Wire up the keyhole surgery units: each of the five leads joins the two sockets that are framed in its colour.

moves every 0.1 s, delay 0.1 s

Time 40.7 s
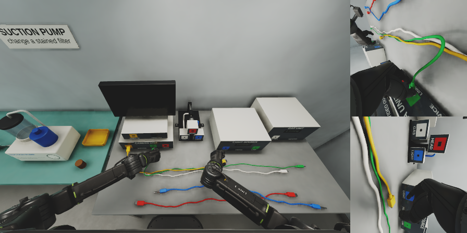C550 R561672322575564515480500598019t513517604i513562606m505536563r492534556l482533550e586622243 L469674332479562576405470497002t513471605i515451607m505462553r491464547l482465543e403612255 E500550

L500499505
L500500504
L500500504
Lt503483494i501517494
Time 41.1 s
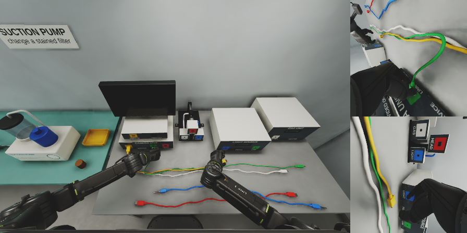C550 R561672322575564515480500598019t513517604i513562606m505536563r492534556l482533550e586622243 L469674334479562576405470497002t514471605i515451607m505462553r491464547l482465543e404612257 E500550

Lt503481493i502519493
Lt502479492i503521492
Lt502478491i504523490
Lt502476490i505526489
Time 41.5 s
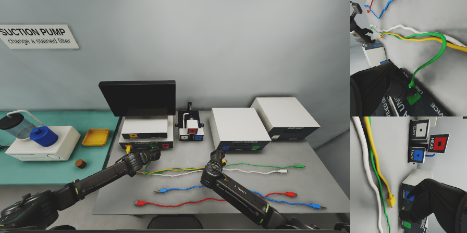C550 R561672322575564515480500598019t513517604i513562606m505536563r492534556l482533550e586622243 L469674335479562576405470497002t515471605i513451607m505462553r491464547l482465543e404612258 E500550

Lt502473488i505527487
hold
L499499501t503468484i506533482
L498499505t504464481i508536479
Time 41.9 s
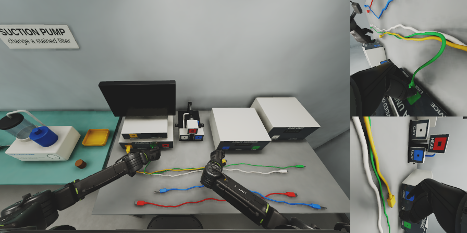C550 R561672322575564515480500598019t513517604i513562606m505536563r492534556l482533550e586622243 L469674335479562576404470497001t514471605i513452607m505462553r491464547l482465543e404612258 E500550

L498498508t504464480i508536478
L497498509
L497497510i508537478
L496498511
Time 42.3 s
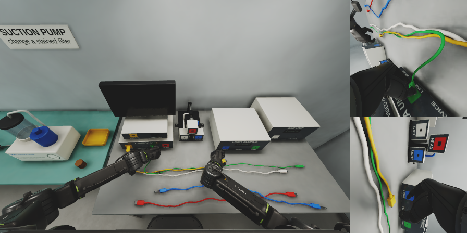C550 R561672322575564515480500598019t513517604i513562606m505536563r492534556l482533550e586622243 L469674336479562576405470497001t515470605i513451607m505462553r491464547l482465543e404612260 E500550

L496498512
L496498511
L496498510t502466481i508538477
L496498511
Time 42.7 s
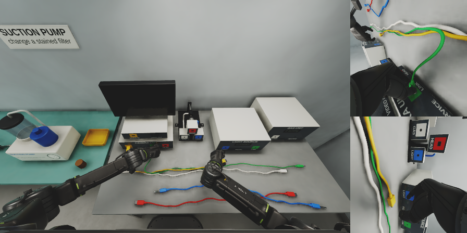C550 R561672322575564515480500598019t513517604i513562606m505536563r492534556l482533550e586622244 L468674338479562575404470498000t516469605i514450607m505462553r491464547l482465543e404611261 E500550

L497499512
hold
L498500512
hold
